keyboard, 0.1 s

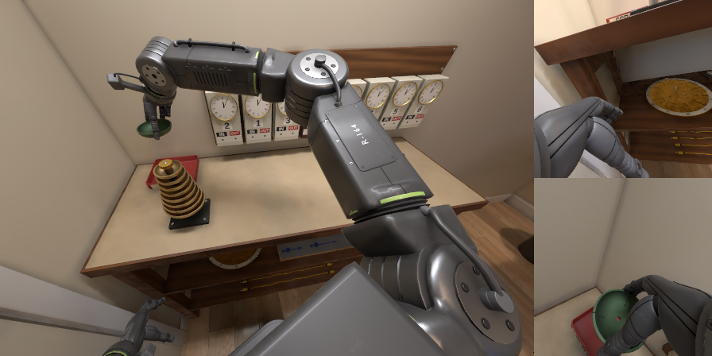R -312 246 449, -27 95 -15, -53 -2 85, 81, tips 13 -9 104, 21 86 105, 5 82 106, -9 36 47, -18 35 43. L -272 606 77, 35 90 25, 60 -1 -80, 81, tips 13 10 103, 18 -89 104, 3 -89 105, -11 -90 102, -24 -88 86. Base. Head -33 44. Camera 1311, 0 70 71, 100 0 0

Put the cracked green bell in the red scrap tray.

R> a3 f17 w4 x15
